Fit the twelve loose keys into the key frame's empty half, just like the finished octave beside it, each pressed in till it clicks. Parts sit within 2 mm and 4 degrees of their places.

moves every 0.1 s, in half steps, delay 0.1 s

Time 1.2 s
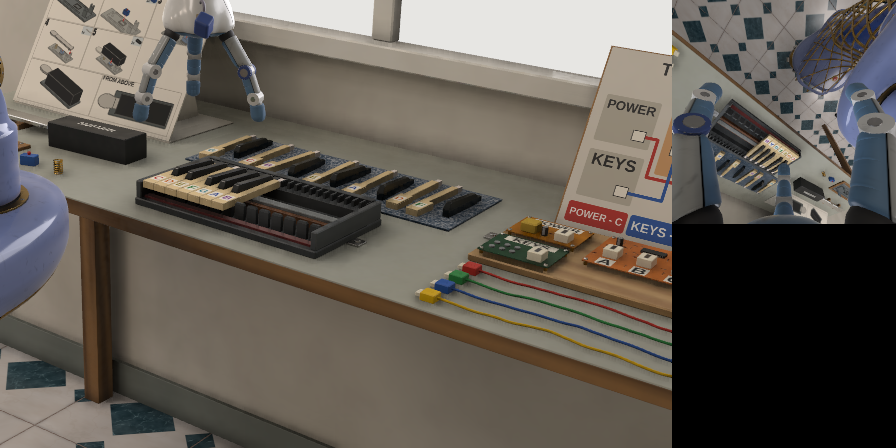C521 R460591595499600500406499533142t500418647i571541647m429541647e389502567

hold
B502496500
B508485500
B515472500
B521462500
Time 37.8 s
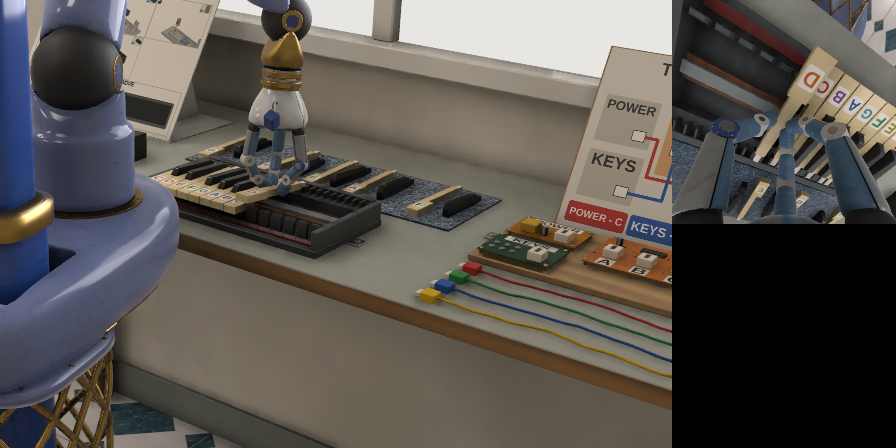C521 R482638656496599490418502557007t500483646i506507643m495507644e432515647

R502504501
R500502500
R500502500
hold
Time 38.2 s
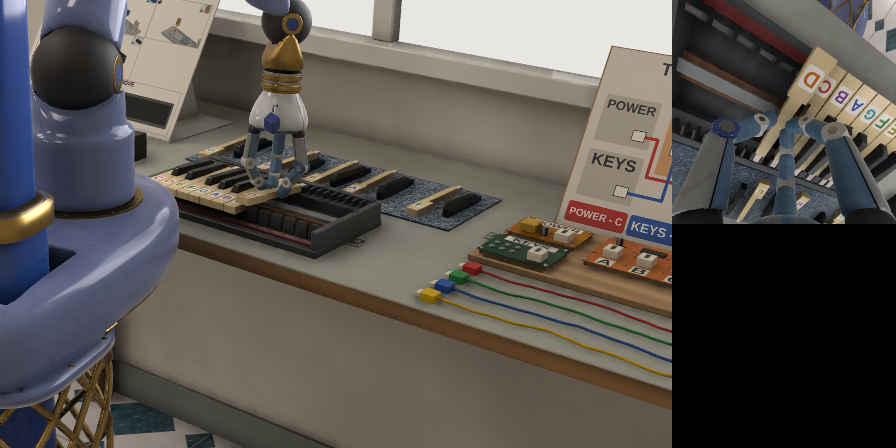C521 R482639656496599490418502557007t500483646i506507643m495507644e433515648

R500500500499500502500
hold
hold
Rt500518491i485488489m516487488
R500502500t500506498i495496497m506495497
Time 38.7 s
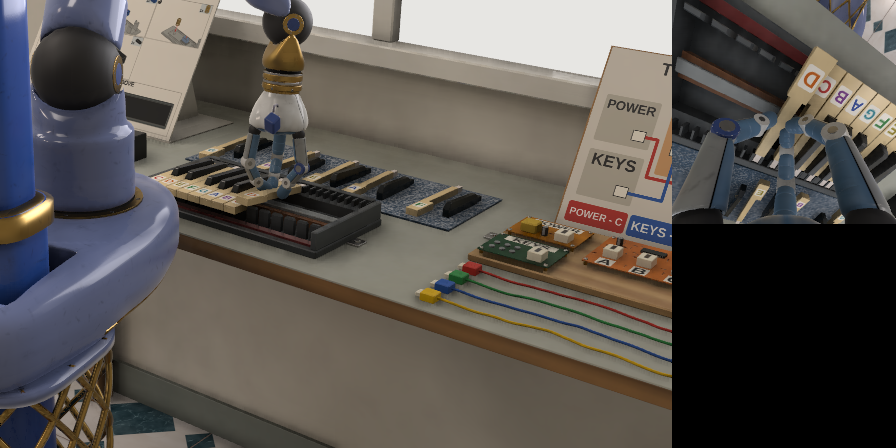C521 R482639656495599489418502557007t500483646i506507643m495507644e433516649

Rt500499500i501500500m499500500
Rt500499500i501501500m499501500
Rt500499499i501501499m499501499
Rt500498500i502501500m498501500
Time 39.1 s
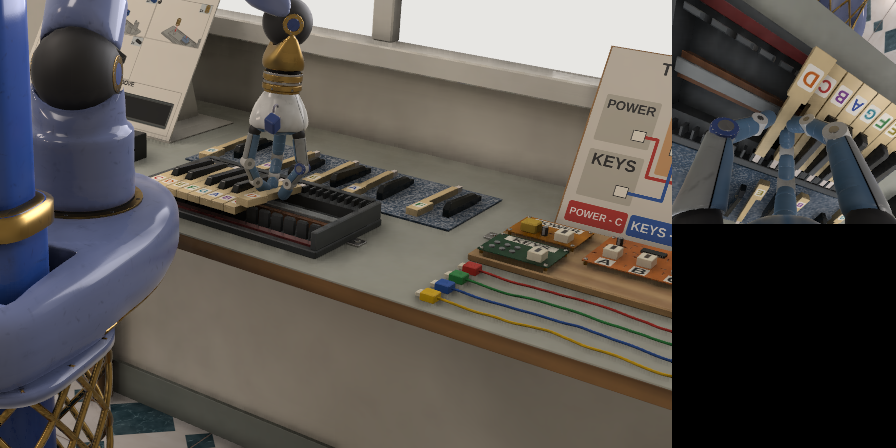C521 R482639656495599489418502557011t500480647i507508643m494508644e433516649

R498498499t500495500i506502501m494502501
R498492499t500495500i508502502m490503502
R500482500t500497500i509502503m489503502
R503476497t500501500
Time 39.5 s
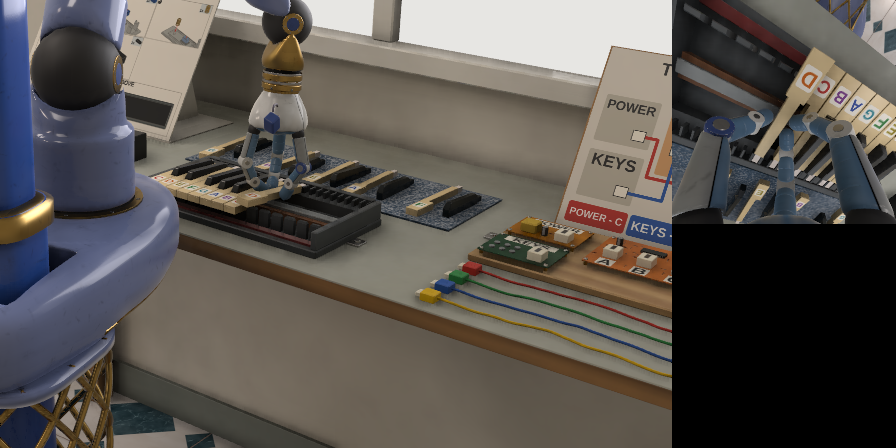C521 R482638656495599489418502557021t500476647i512510644m489510645e433515648

R506478487i504501502
R508484475500498503500i503501501m498500501e502492489
R508494475
R509500481
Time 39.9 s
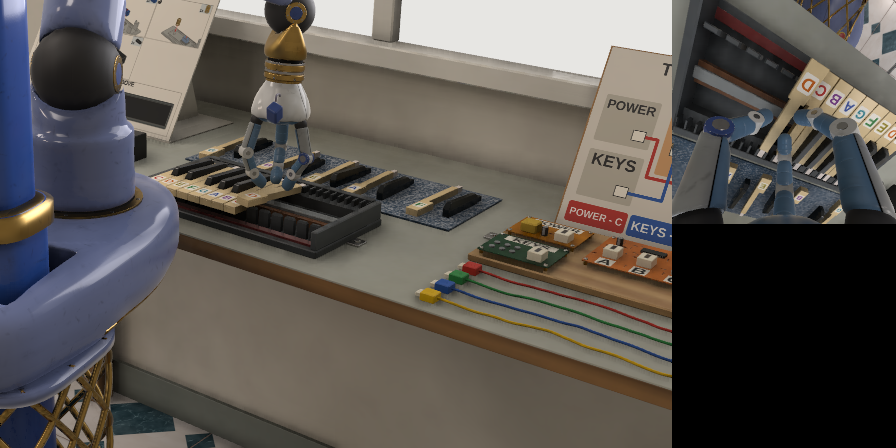C521 R483634653494599490417501556029t500477646i519511647m481512646e432513645

R504502490
hold
R500500500
hold
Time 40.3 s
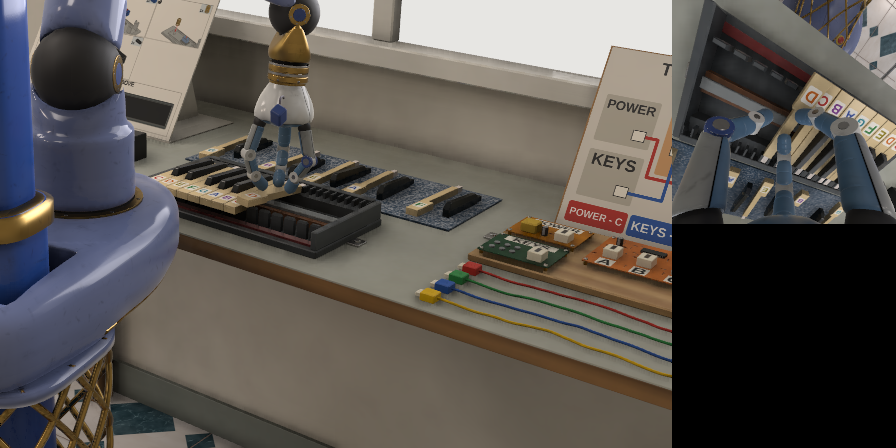C521 R484634651494599490417501556030t500477646i520512647m480512647e433513644

hold
hold
R500506500
R500512500
R499514502
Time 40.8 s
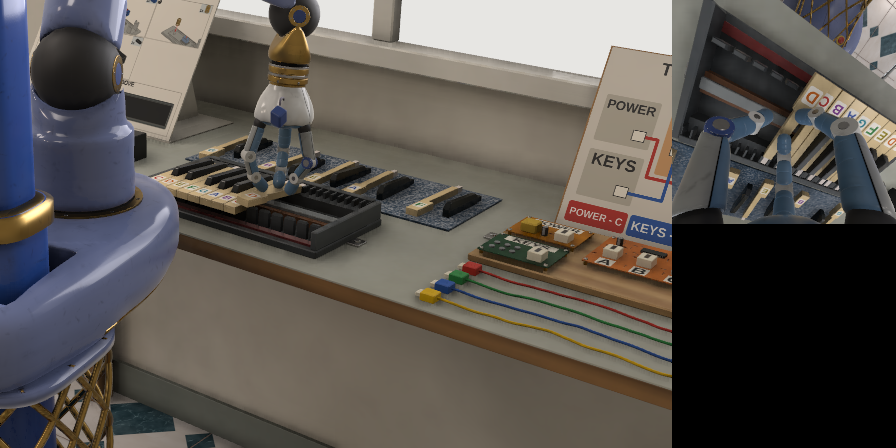C521 R484635651494599489417501556030t500477646i520512647m480512647e433513645

R499514502m499500500
R499516502
R497520500
R497520500m496502502
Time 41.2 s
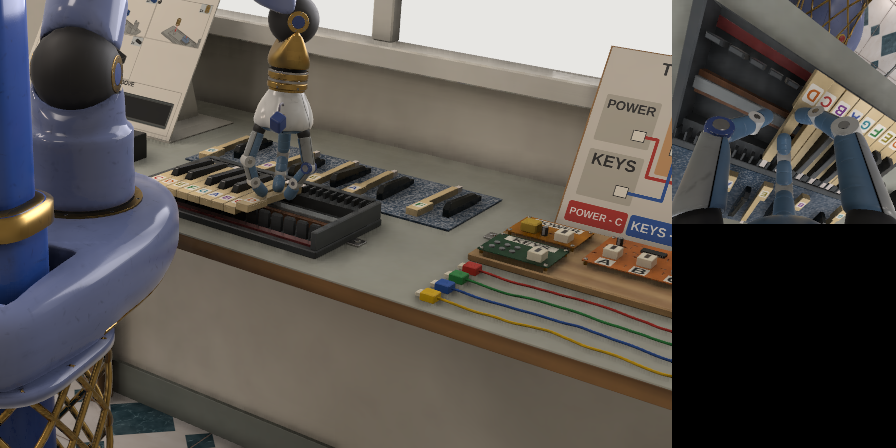C521 R484637651494599490417500556028t500477646i521511647m483510645e435514646

R498518499
R498514499m494504504
R498514499m493504505
Rm493505505
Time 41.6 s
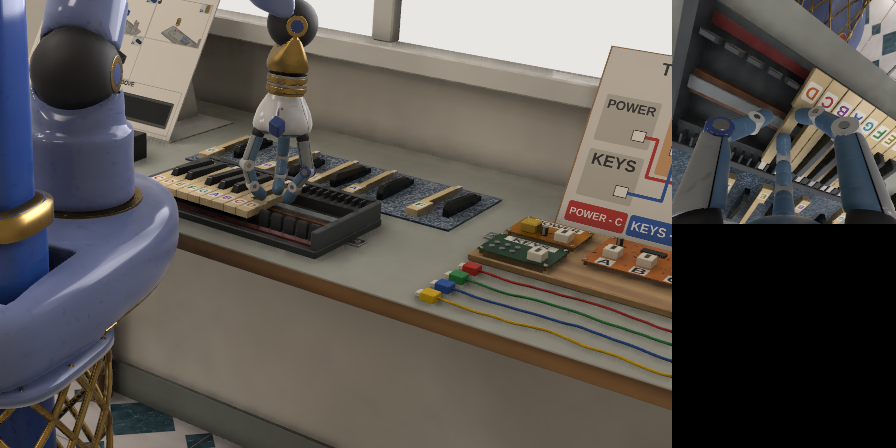C521 R483638652494599490417500556027t500477646i521511646m484509643e435515647

Ri499501500m492506506
Rm491507506
Rm490507507
R498510496t500502500i497500500m494505505
R498492496t500503499i496499499m498502503
R498472499t500508497i490494496m505498499
R504468511t500513494i484490491m515492492
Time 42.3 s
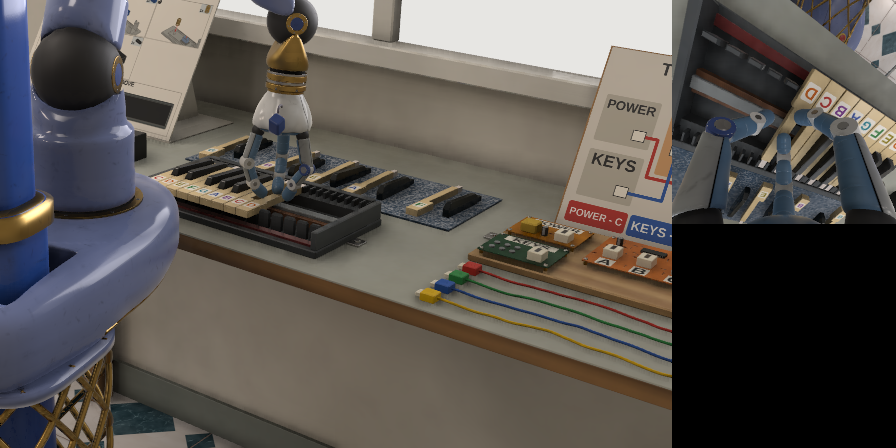C521 R483638651494599490417500556027t500479646i519511646m482510646e435514646

R509474529500498500500t500498501i502501501m499501500
R520480557501498498500m494504503e494512519
R529482580504498498500m491505505e498524533
R532488594505498497500
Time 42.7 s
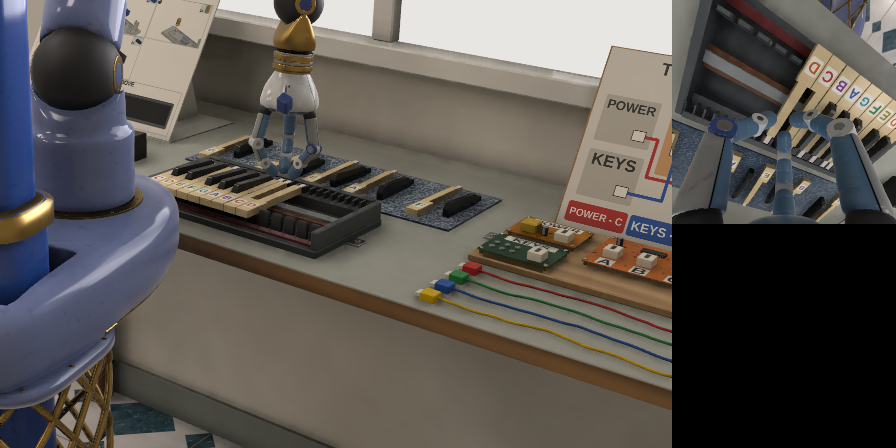C521 R486632658494599490417501555018t500482645i514508645m486509644e432514646

R533496597505498497500
R533500597507498498500
R536500597507498498500e517542541
R536500597505498497500e516546543
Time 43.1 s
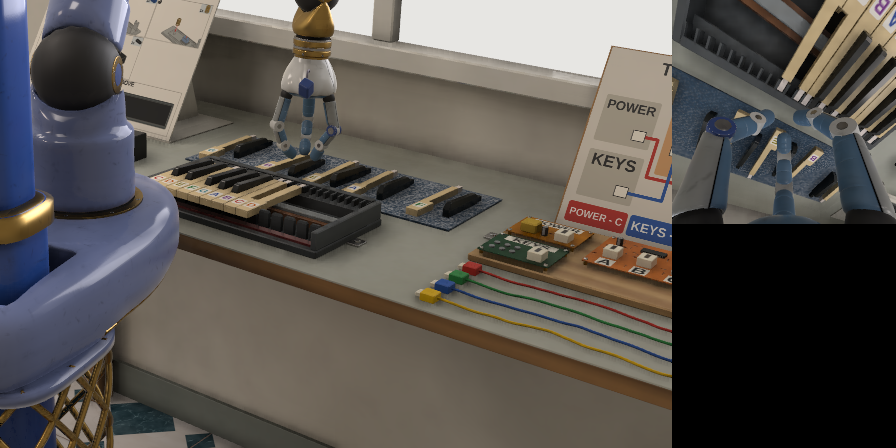C521 R494630682496600494416500554026t500479646i518510646m482511647e435521654

R533504597505498497500e521548540
R531514596508500497500e527552536
R532524588508500497500e531558535
R525528566
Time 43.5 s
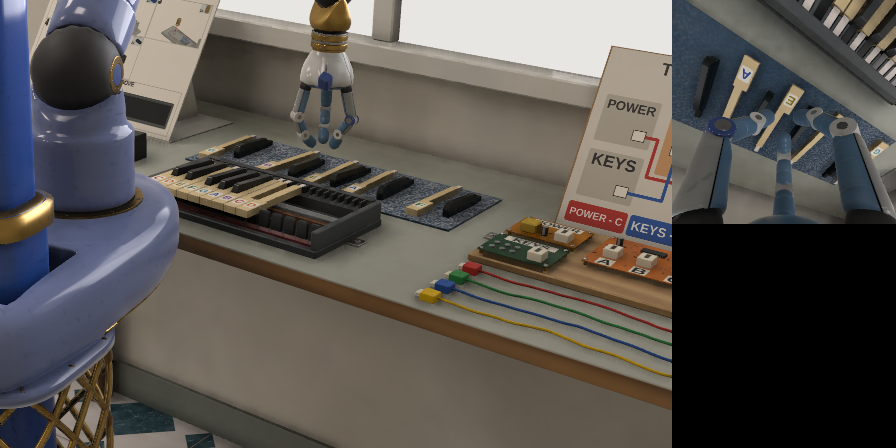C521 R502632703499600497415501553026t500479646i518511646m482511647e440533664

R516526540504498498500
R507524517
R502522504
R502516501
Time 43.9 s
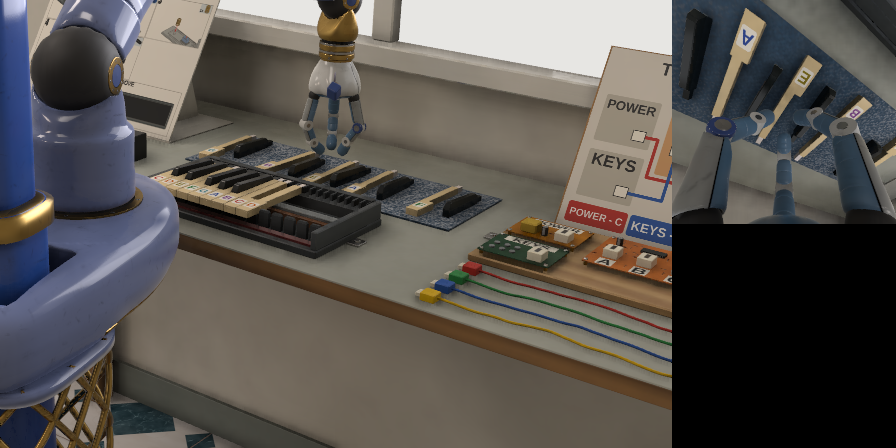C521 R505638710499600498415500552026t500479646i518511646m482511647e444541668

R500508500
hold
R500500500
hold
hold
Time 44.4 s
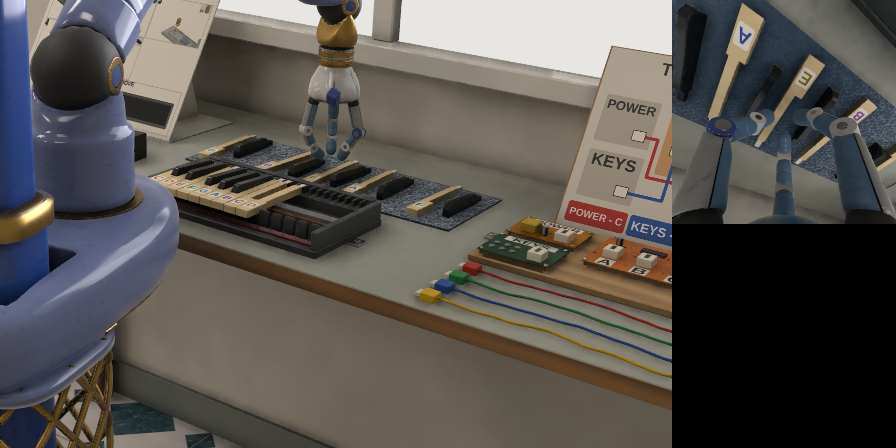C521 R505640710500600499415500552026t500479646i518511646m482511647e444542669

hold
R503506503503502500500
R505514504
R506522502
R503526503501500498500
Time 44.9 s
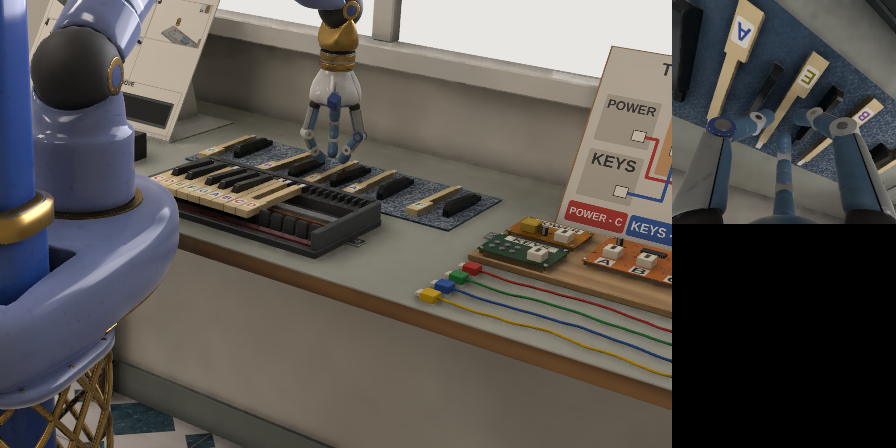C521 R505642711500600500415500553026t500479646i518511646m482511647e445543669

R500524500
R498520499
R500516500
R500512500
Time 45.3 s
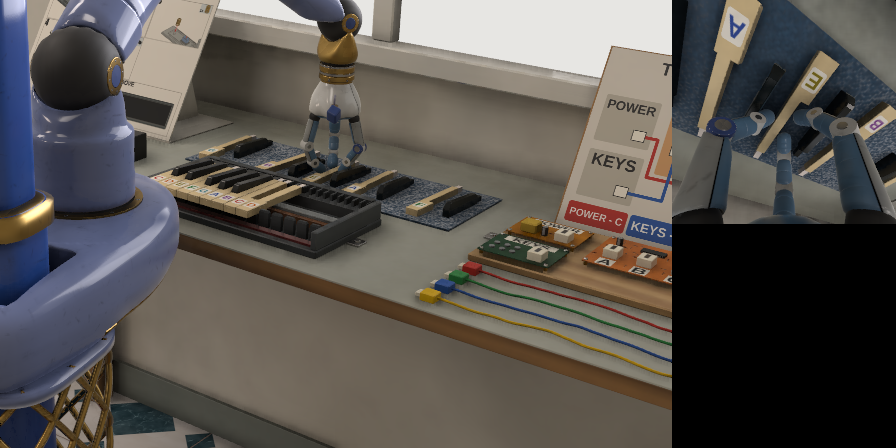C521 R506647711500600500415500553026t500479646i518511646m482511647e446545670

hold
R500502500
hold
Ri501500501m499500500
Rt500502501i499499501m502499500
Rt500504500i497498500m504497500
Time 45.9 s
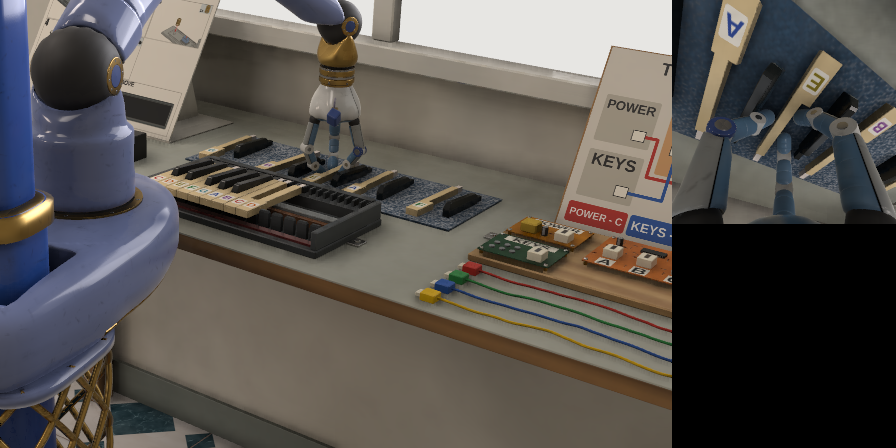C521 R506648711500600500415500553026t500479646i518511646m482511647e446546670

Rt500505500i496498500
Rt500506500i496497500m504497500
Rt500501500i496498500m501500500
Rt500499500i496497500
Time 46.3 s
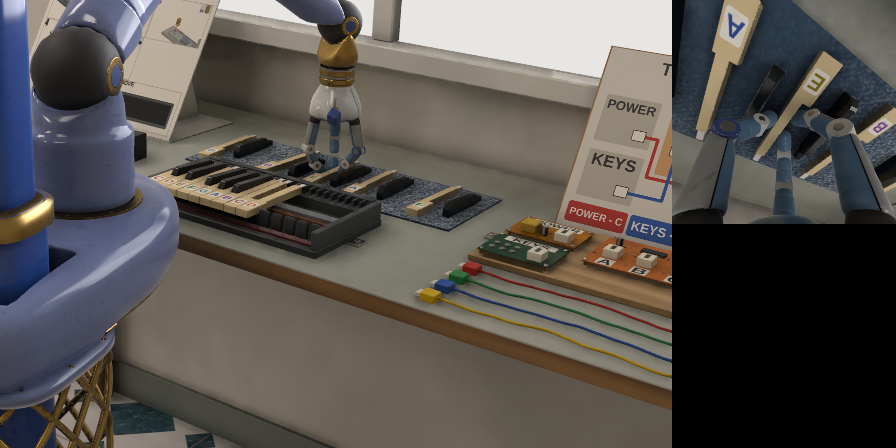C521 R506648711501600500415500553019t500483647i515509647m485509647e446546670

Ri495497499
Ri495497500
Rt500507498i494497497m507496497
Rt500516493i485491490m517489490
